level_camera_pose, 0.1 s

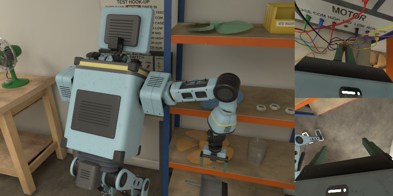R 330 898 964, 1 100 -1, 93 -1 -37, 110. L -53 629 1579, 19 75 64, 96 0 -28, 11. Base. Camera 1611, -1 44 90, 100 3 0
R583724491501600499593499463110 L487657645519575564596500472011 B500500500

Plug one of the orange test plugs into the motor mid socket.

R583725491 L488658649519575564596500472000
